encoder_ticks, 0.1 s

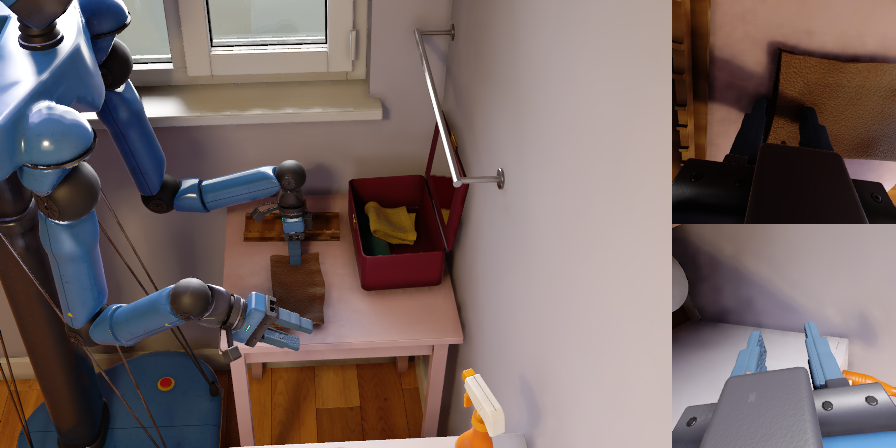R joints 27 -11 143 24 -75 -111, 477 -315 251, 87 1 -49, 49 0 87, 42. L joints -4 5 102 10 -106 10, 466 153 21, 1 -17 -99, 6 -98 17, 38. Torso joints 607. Base. Camera 495 -1392 1468, 4 75 -66, 100 -5 0
2352,1918,3674,2326,1192,788,42,2004,2108,3207,2160,846,2161,38,607,0,0,2048

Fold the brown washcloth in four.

2352,1918,3674,2326,1192,788,42,2003,2106,3201,2160,854,2160,38,607,0,0,2048
